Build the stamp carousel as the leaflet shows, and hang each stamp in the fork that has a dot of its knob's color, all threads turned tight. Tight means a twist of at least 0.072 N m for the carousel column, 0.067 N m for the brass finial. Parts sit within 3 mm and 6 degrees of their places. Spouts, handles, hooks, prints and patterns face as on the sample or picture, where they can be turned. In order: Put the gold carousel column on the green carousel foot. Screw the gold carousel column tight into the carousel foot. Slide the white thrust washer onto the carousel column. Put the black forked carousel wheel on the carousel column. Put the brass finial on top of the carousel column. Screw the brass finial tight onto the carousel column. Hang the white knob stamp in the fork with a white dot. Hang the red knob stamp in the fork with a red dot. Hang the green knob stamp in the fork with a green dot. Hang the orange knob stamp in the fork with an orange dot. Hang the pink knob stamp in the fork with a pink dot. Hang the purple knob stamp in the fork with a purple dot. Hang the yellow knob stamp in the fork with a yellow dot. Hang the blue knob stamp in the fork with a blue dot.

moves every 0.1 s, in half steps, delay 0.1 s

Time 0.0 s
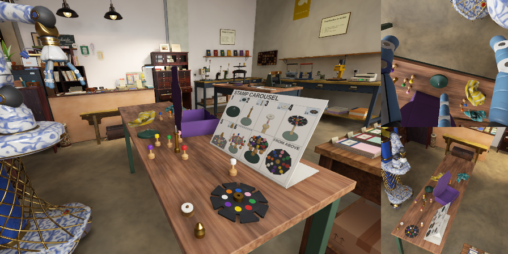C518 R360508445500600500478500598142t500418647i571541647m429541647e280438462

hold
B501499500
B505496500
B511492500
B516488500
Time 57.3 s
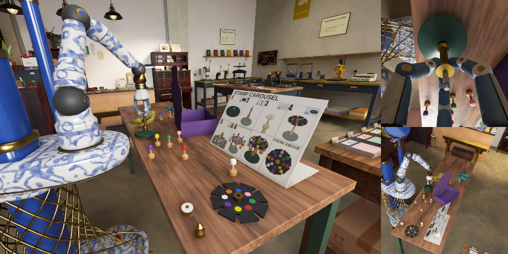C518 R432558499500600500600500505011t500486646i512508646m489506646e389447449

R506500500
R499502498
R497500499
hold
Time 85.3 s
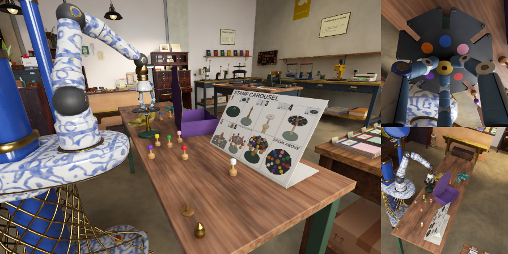C518 R434547500499600501573501431021t500482646i516509646m484509645e385446447

R501502502
hold
R498502501
hold
R497502499i485490491m514490492
hold
R499502496
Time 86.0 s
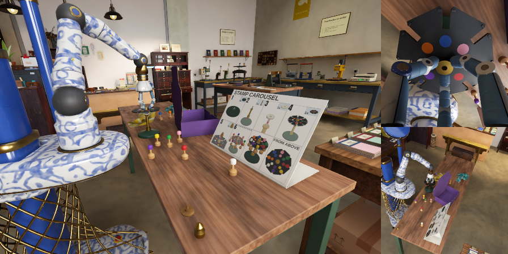C518 R434547500499600501573501431021t500482646i516509646m484509645e385446447

R500502496
R503500497
R504498499
R503498501
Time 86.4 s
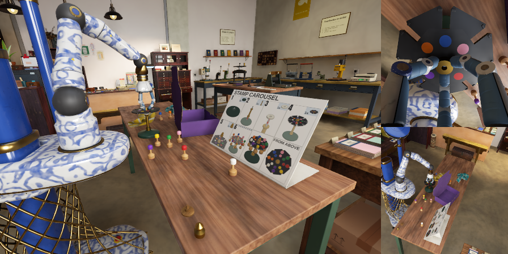C518 R434548499499600501573501431021t500481646i516509646m484509645e385446447

R503498503
hold
hold
R502508499
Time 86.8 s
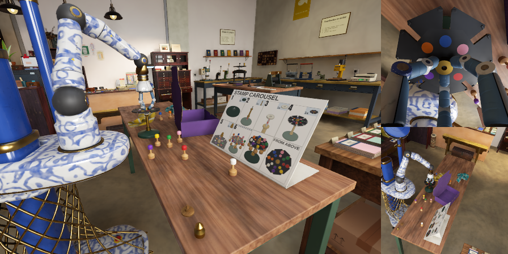C518 R434547500499600501573501431021t500481646i516509646m484509645e385447448

R500518500e495508515
R500520500
R500522500t500511495i489493494m511493494
Rt500504498i496497498m504497498
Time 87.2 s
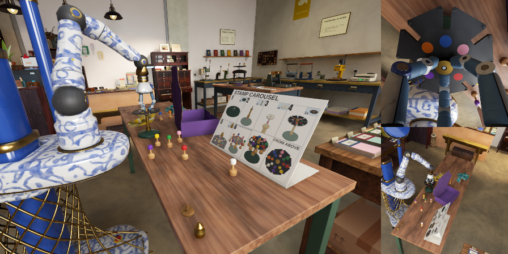C518 R434551500499600501573501431021t500481646i516509645m483509645e385448450

Rt500499500i501500500m500501500
Rt500499500i501500500m499501500
R500500500t500499500i502501500m499501500
Rt500498500i502501500m499501500
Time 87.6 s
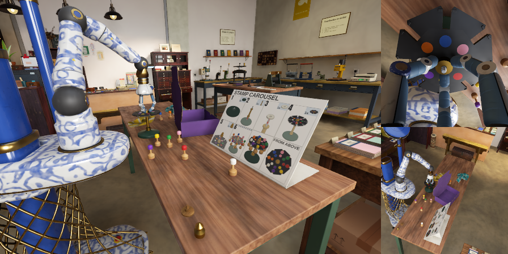C518 R434551500499600501573501431025t500479647i517510646m482510646e385448450

Rt500497500i503501500m498501500
Ri502501500
Rt500498500i502501500
Rt500498500m499501501
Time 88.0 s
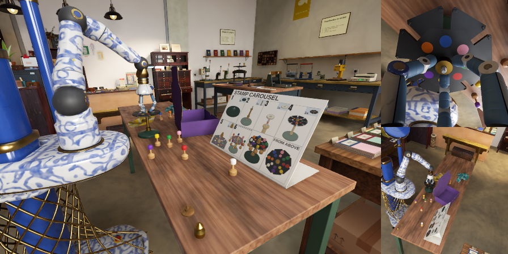C518 R434552500499600501573501431032t500475647i521511646m479512646e385448450

Ri501501501m499501501
Ri501501501
Rm499501500
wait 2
R500482500
R501464497
R506450489500496500500
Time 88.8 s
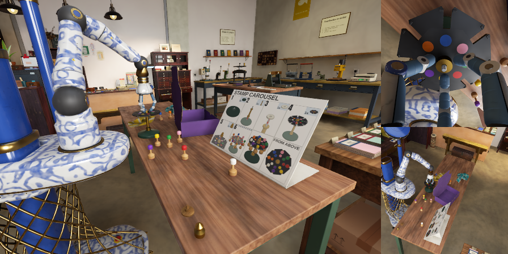C518 R434548500499600501573501431034t500475647i522512647m478513647e385447448

R517448476500488500500t500501500i499500500
R537466451500474500500t500504498i495497498m505497498
R555490425498460501500t500501500i499500500m501499500
R567506408498452501500
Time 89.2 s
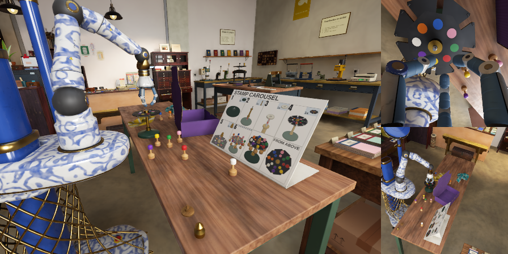C518 R441541490498600501583502445029t500477646i519511646m480511646e390443439

R573512399499446498500
R575514394499444498500
R575514394499444498500
R575514394499446498500e528500494
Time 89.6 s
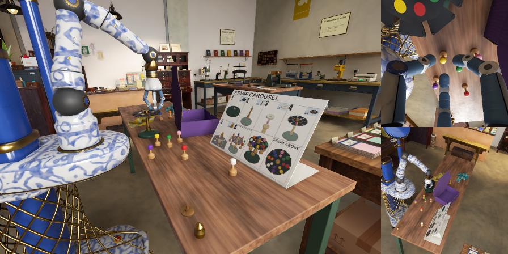C518 R456544469499600501598502481032t500476647i520512647m479512646e397441432

R572516391499444498500
R567518391497444499500
R567520389497444499500
R564522388497446499500
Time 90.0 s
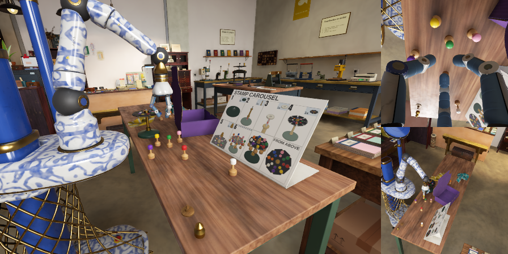C518 R471548446499600500598501521032t500476647i520512647m479512646e404442432

R561522385499446498500
R555524382499446498500
R551526382499446498500e561518496
R548526381499448498500e565522490
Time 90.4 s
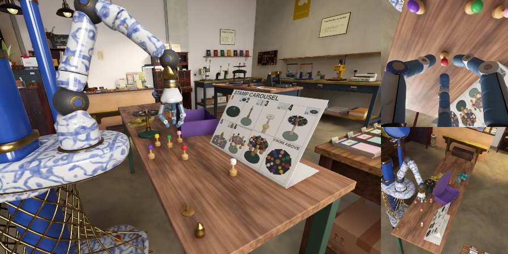C518 R482553422499600500583501556032t500476647i520512647m479512646e416445431

R544526380499450498500e567522479
R541526377497452499500e567522468
R536526377497452499500e566524460
R532526376499454498500e563526452
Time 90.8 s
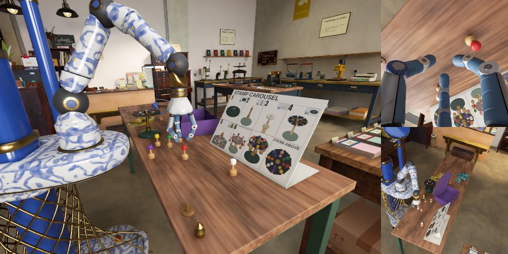C518 R491558396499600500558501581032t500476647i520512647m479512646e431450425

R527524376499456498500e558528445
R523524376499458498500e554532439
R522524374499458498500
R520526372499460498500
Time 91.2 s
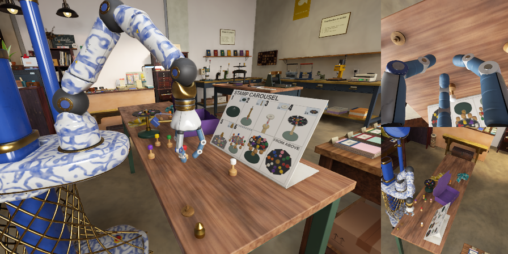C518 R496563370499600500531500595032t500476647i520512647m479512646e443457412

R520526372499460498500
R518524375499460498500
R519524377499462498500e534550421
R516524387499464498500e527552425
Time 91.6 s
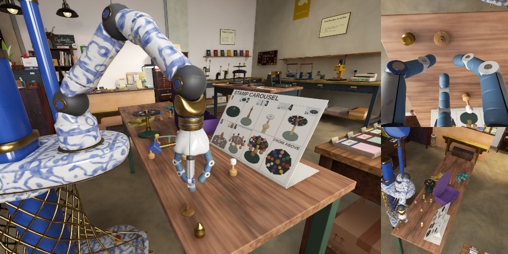C518 R500568344499600501503499600032t500476647i520512647m479512646e451467394

R515524404499470498500e520550435
R511526438499480496500
R508526471497490499500
R504518494
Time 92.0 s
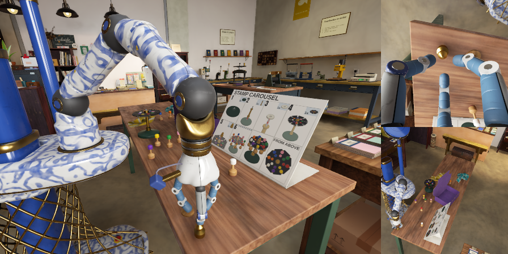C518 R502574329499600501487499599032t500476647i520512647m479512646e455475384

R502506499
R500500500499500498500
hold
hold
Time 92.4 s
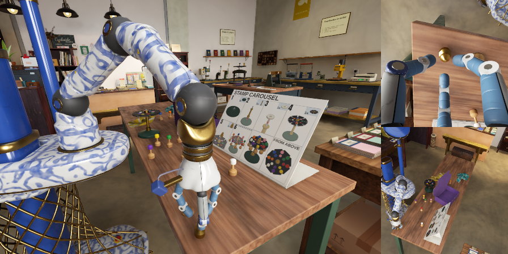C518 R502575329500600500487500599032t500476647i520512647m479512646e455476384

R501510502
R501522504t500503500i498498500m502499500
R501532502t500503499i497498499m503498499
R498534501t500506498i492495497m508496497
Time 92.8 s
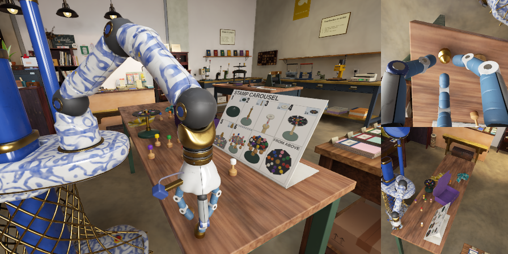C518 R503579329500600500487500599028t500478646i519511646m481511646e456477383

R498532501t500501500i499499500m501500500
R501526502t500503499i497498499m503498499
R501516502t500499501i503502502m497501502
Rt500499501m498501501
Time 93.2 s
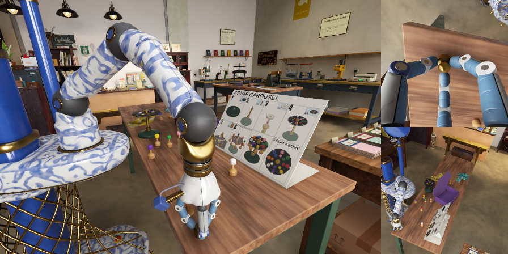C518 R503584330500600500487500599021t500481646i516509646m484509645e457480382

hold
Rt500502500i498499500m502499500
Rt500505500i495497500m504498500
Rt500505500
Rt500505500i496497500m504498500
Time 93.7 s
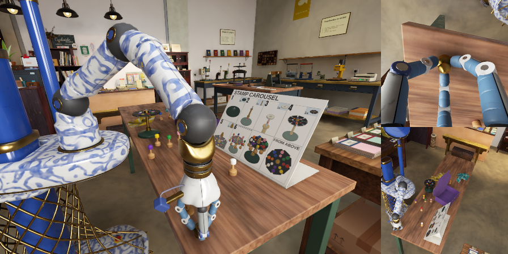C518 R503584330500600500487500599019t500482647i515509647m484509646e457480382

Rt500501500i498498499m501500500
Rt500504498i494496497m504498498
Rt500505497i493496496m506497497
Rt500506497i493496496m507496496
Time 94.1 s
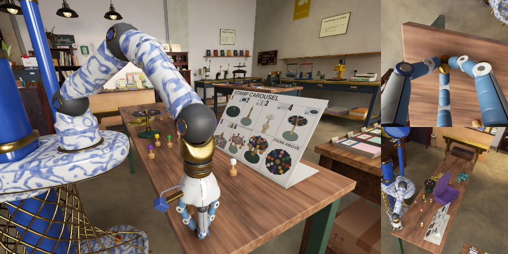C518 R503584330500600500487500599015t500485646i513507646m487508646e457480382

Rt500506498i493495497m507496497
hold
hold
R499486503
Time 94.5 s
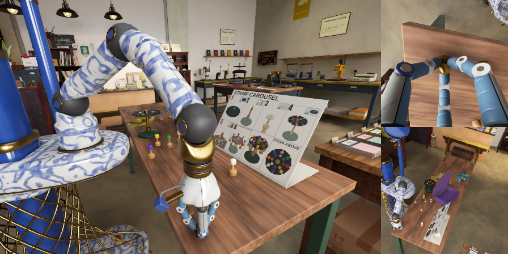C518 R503584330500600500487500599013t500485646i512507647m487507646e457480382

R498470511500496500500
R492456540500486500500
R485450572500476500500
R480452598500468500500t500507497i492495496m508495496e466432562
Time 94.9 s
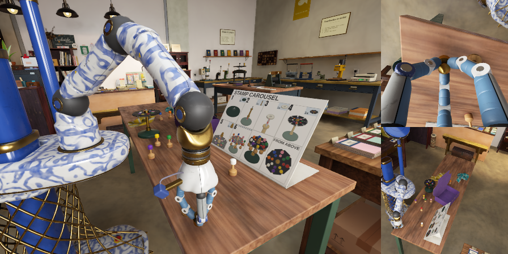C518 R501576337500600500478500598013t500485647i512507647m487507646e453471388

R477454612501462502500t500508496i491494495m509494495e460434569
R477456618501460502500i490494494m510494495
R475458619501460502500
R475460619501462502500
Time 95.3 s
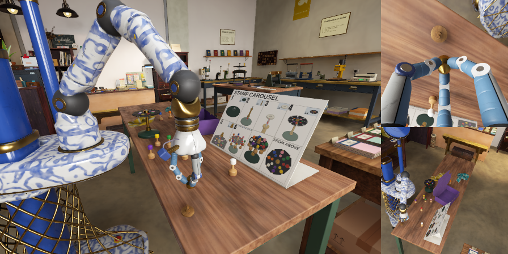C518 R496567361501600499453501588013t500486646i512507647m487507646e443458401

R476462621501460502500m510494494
R474464621501460502500
R472468622503462501500
R472470622503462501500
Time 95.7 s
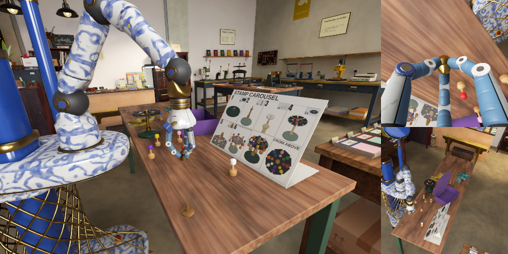C518 R490560386500600499430501572013t500486646i512507646m487507646e430448410

R472474622501462502500e448474537
R473476624501464502500
R473480624501464502500
R469480621503464501500
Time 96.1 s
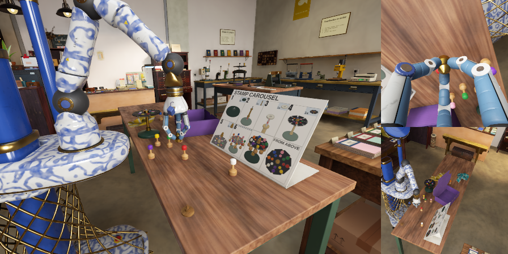C518 R485555412500600499414501551013t500486646i512507646m487507646e420444417

R465482621503462501500
R460480620502462499500t500507497i491494495m509495495
R455480618500460500500t500508496i490494494m510494494
R449478614501460502500
